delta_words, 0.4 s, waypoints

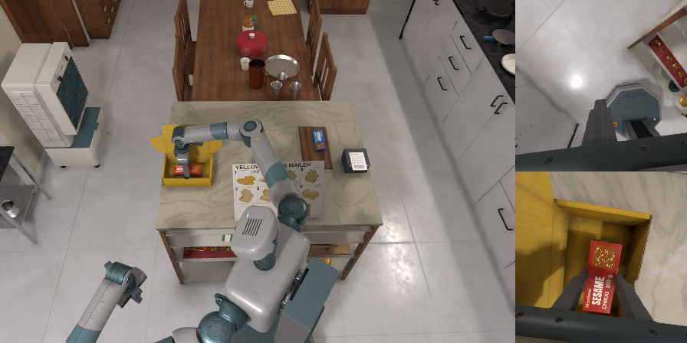R -306 1572 1111, 1 100 0, 3 0 -100, 55. L -405 1453 424, 0 100 0, 52 0 85, 0. Base. Camera 1637, 3 82 57, 100 -3 0

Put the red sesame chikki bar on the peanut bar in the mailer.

R right 1 down 33 tipaway 0 close 11 L right 0 B500500500
